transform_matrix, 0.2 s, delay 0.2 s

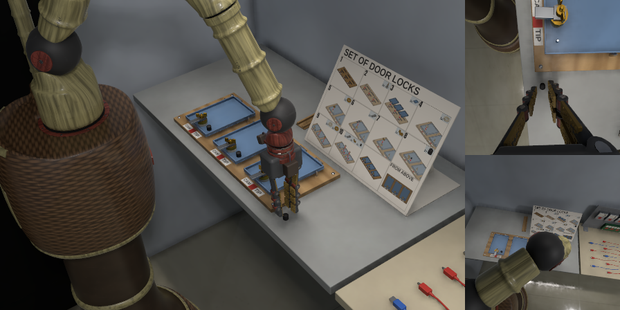R 479 -303 866, 0 0 -100, 97 25 0, 26. Base. Camera 86 -1443 1959, 19 77 -61, 95 -31 -10
matrix: -0.253 0.967 0.004 0.479 0.967 0.253 -0.004 -0.303 -0.005 0.002 -1.000 0.866; gripper: 0.026
base: 0.000 0.000 0.000

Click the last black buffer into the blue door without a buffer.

matrix: -0.245 0.970 0.000 0.478 0.970 0.245 -0.002 -0.303 -0.002 0.000 -1.000 0.851
